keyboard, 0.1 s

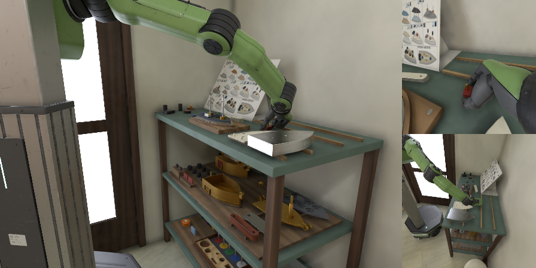R 256 235 982, -38 77 52, 80 0 59, 26, tips 15 17 124, 15 74 125, 6 44 73, -10 40 65. Base. Camera 1050, 0 26 97, 100 1 0

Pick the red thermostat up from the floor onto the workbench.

> a1 r1 x2
